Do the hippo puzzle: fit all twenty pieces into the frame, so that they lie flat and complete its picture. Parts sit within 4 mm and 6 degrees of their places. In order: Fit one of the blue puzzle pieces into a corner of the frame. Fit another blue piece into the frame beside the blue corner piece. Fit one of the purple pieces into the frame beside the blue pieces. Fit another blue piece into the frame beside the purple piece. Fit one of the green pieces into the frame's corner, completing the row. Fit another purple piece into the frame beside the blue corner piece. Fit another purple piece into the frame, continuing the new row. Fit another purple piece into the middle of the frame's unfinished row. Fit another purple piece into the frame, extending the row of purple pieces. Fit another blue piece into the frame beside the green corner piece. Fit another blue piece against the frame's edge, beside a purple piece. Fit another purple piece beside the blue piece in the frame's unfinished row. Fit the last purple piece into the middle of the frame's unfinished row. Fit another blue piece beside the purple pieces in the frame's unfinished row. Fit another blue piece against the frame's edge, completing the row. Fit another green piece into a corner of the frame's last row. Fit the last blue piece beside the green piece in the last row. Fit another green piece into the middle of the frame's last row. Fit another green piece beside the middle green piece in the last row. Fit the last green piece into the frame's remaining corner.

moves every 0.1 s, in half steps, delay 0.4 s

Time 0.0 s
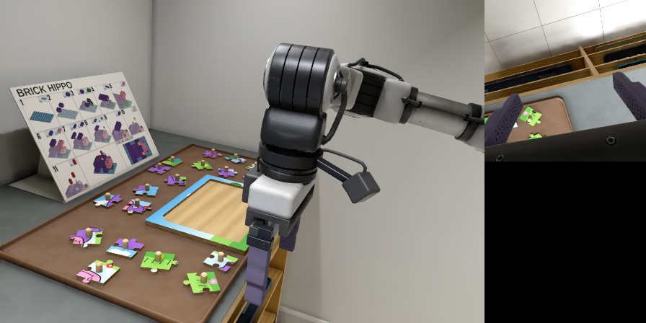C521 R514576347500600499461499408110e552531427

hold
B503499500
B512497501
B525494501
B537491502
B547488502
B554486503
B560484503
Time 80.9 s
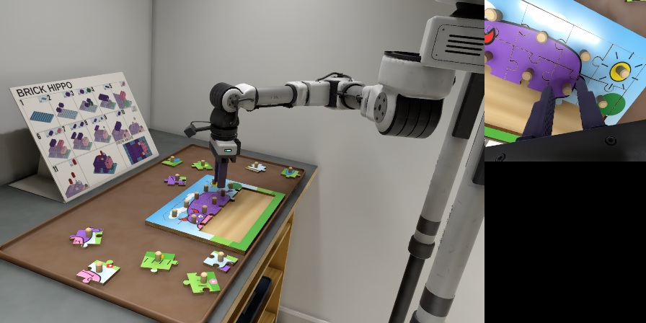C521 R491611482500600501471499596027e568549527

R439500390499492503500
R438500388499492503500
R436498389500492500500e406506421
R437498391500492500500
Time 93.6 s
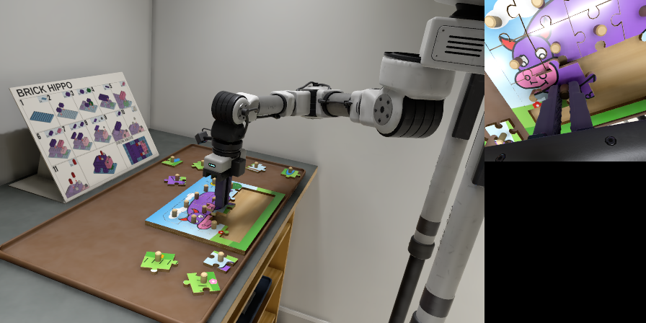C521 R496610455500600500549500587011e554556523

hold
hold
R500502500
R500504500
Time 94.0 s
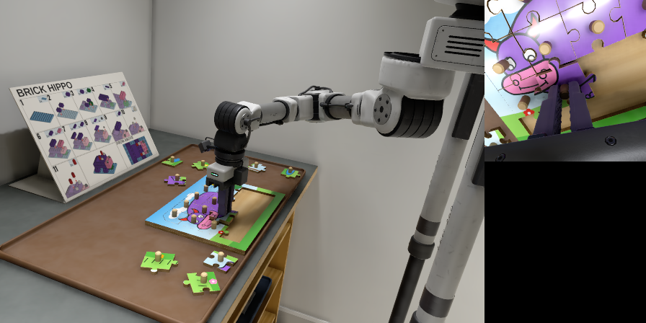C521 R497615455500600500550500587011e556559523

R500508500
R500512500
R500512500
R500508500
R500504500
hold
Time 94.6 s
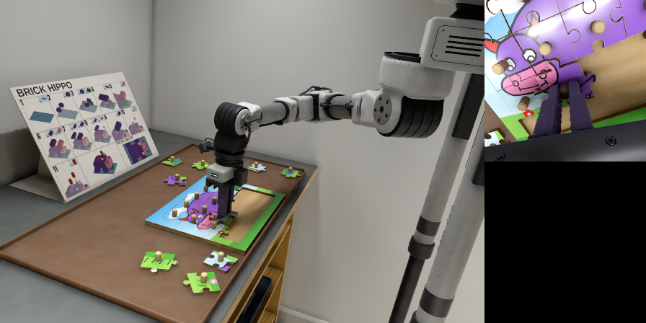C521 R497616455500600500550500587011e556559523

hold
R500500500500500500516
hold
hold
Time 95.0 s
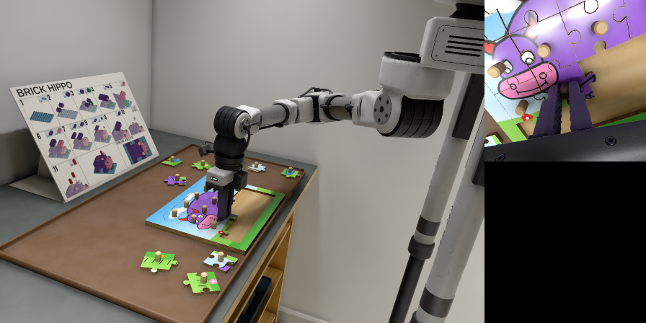C521 R497618455500600500550500587011e556560523

hold
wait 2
R500488500
R499464498
R493456509500496500500
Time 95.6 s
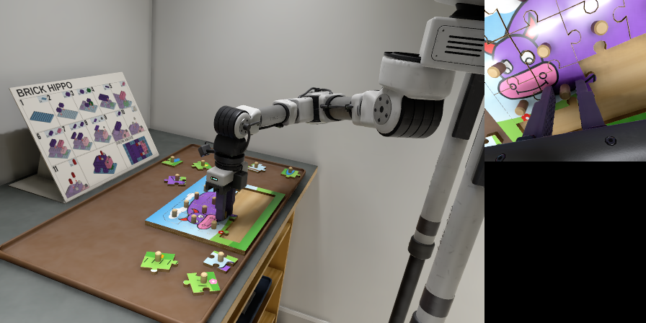C521 R497618455500600500550500587027e556560523

R484470524500488500500
R468488544499478498500
R454496564499466498500
R447498578500460500500
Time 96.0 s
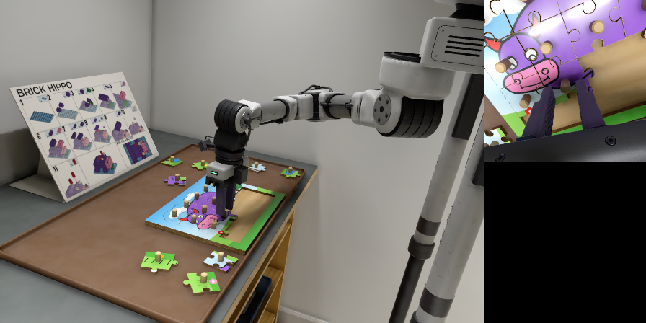C521 R497613455500600500550500587027e556558523

R441500584500456500500
R437500586500456500500e498490501
R438500588500454500500
R440500587501454502500
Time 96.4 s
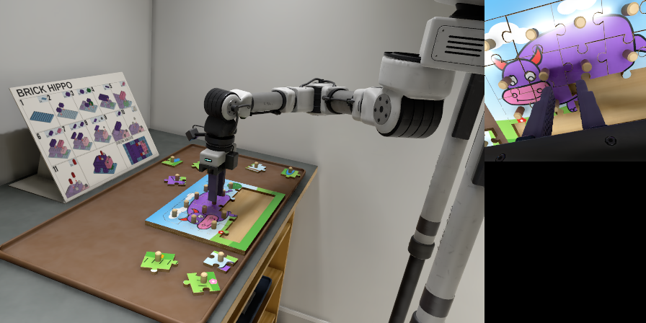C521 R491610464501600500535500593027e557554524

R438498588501454502500
R441498584500456500500
R444498578500458500500
R453500565501466502500
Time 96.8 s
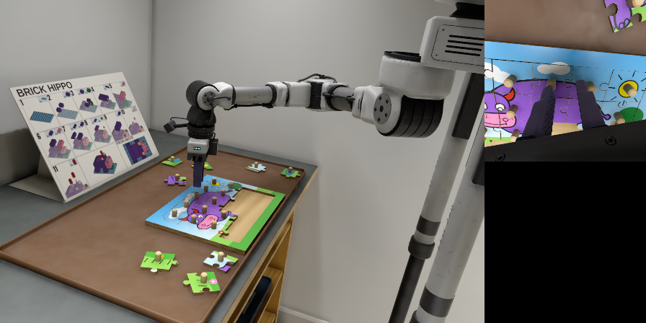C521 R477610485501600500499500600027e557551524

R467500545501476502500
R480500526501484502500
R492500510
R498500504
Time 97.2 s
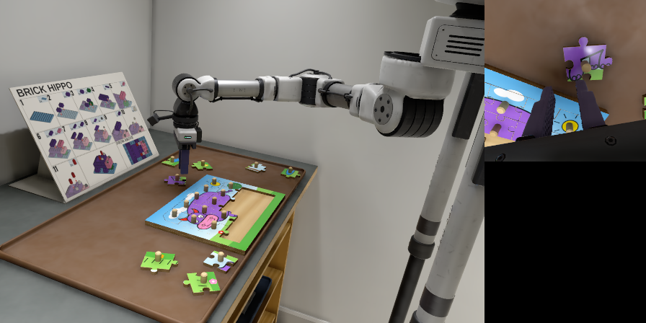C521 R465610503501600500469500595027e552548523

hold
hold
R502522499
R502542499
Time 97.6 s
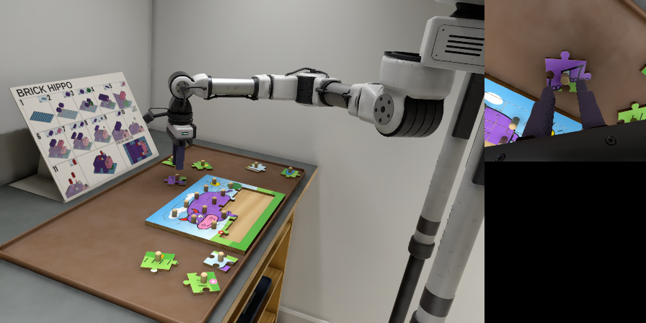C521 R461610508500600500460500591027e549547522

R500548500
R498538501
R500520500
hold
R500500500
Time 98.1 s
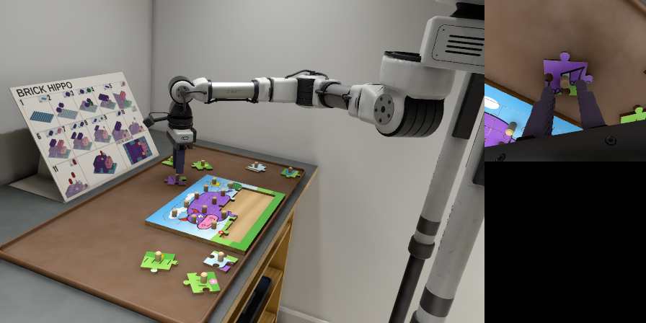C521 R461613508500600500460500592027e549549522

R500500500500500500473
hold
hold
hold
hold
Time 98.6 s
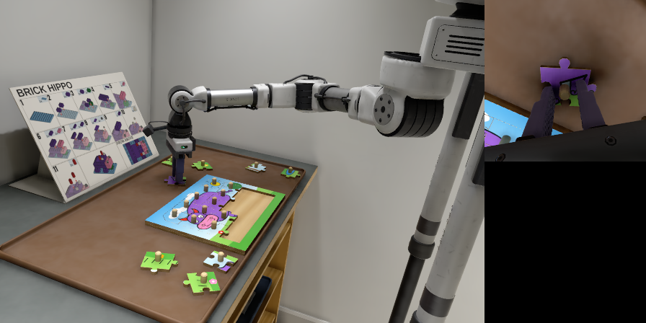C521 R461620508500600500460500592027e549552521

hold
hold
hold
hold
hold
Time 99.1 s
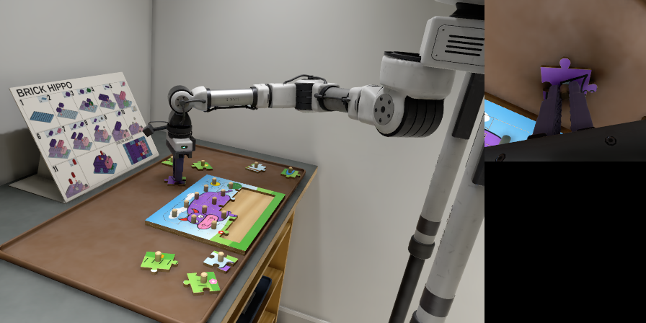C521 R461620508500600500460500592011e549552521

R500474500
R502450496
R516448484500506500500e511480507
R533462469500512500500e522488510
R555480451499516498500e539496514
R572494437499522498500e546506515
R581502424499526498500e550512514
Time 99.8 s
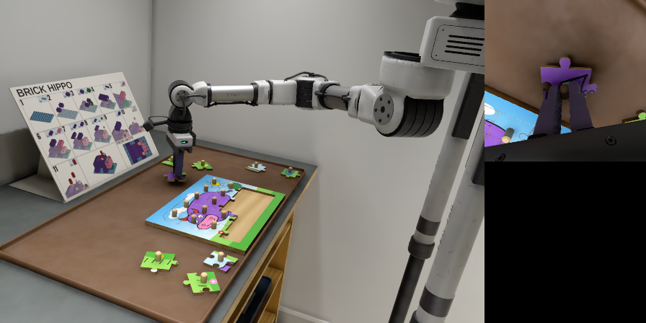C521 R461616508500600500460499592011e549549522

R583502420500526500500e543512509
R586502421499526498500
R586502421499528498500
R581502424499526498500
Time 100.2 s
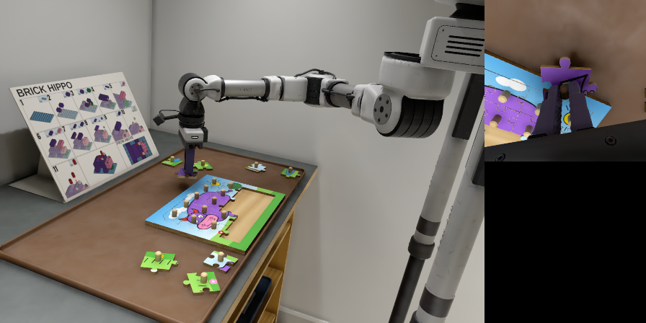C521 R472609498500600500471499596011e557548525

R573502431499522498500
R555504448499518498500
R537510464500512500500
R519524482500506500500
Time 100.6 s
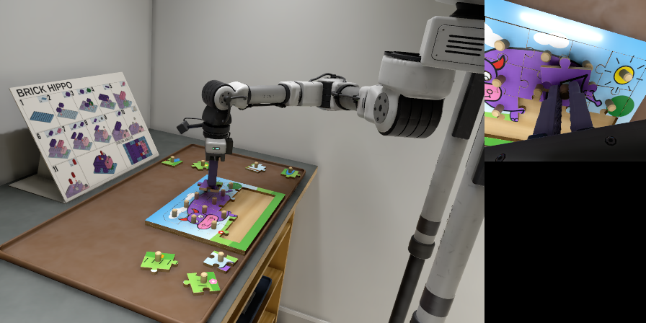C521 R489609481500600501490499600011e566550527

R506536494
R500526500e500520496
R500510500
hold
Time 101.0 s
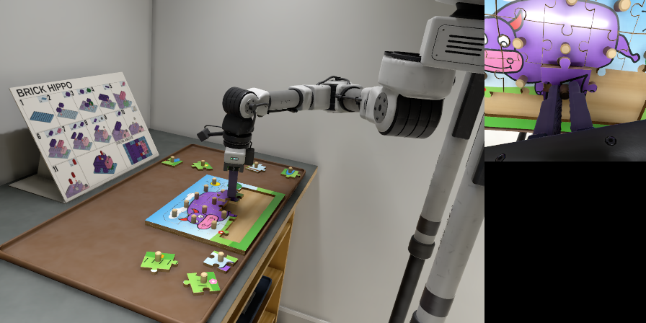C521 R501610469500600500504500600011e570552527

hold
hold
R500502500
R501504502
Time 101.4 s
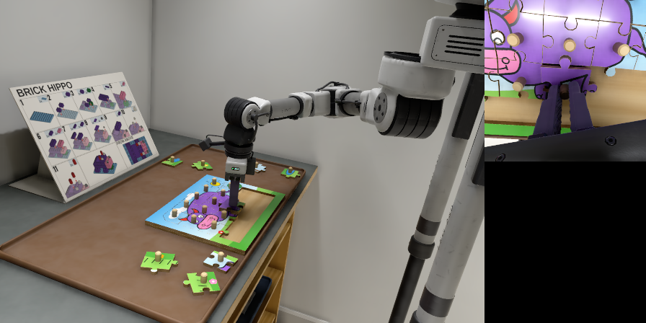C521 R502615468500600500505500600011e570555527

R501506502
R498510501
R498512501
R500510500
R500506500
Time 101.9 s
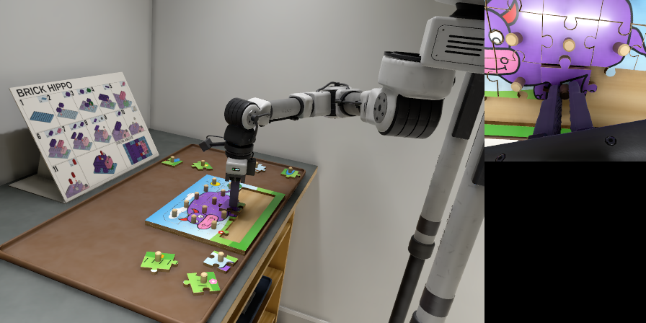C521 R502616468500600500504500600011e570555527

hold
hold
R500502500500500500516
hold
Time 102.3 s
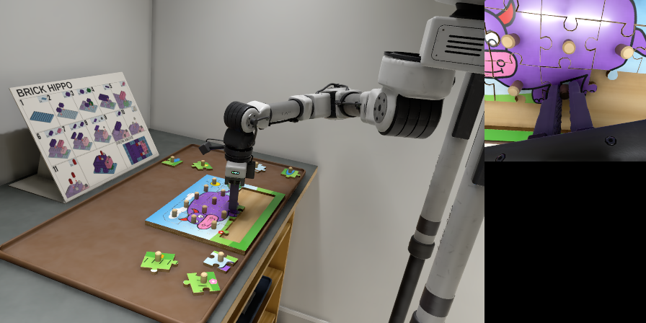C521 R502618468500600500504500600011e570556526

hold
hold
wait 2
R500486500
R500462500
